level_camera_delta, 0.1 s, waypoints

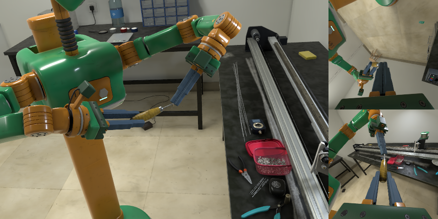R -102 376 580, 74 40 54, 43 34 -84, 19. L -2 360 630, -63 66 -42, 77 48 -41, 0. Camera 661, -5 52 85, 100 9 0

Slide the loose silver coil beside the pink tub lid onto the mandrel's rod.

R509502495498505501481 L505501493500497496500
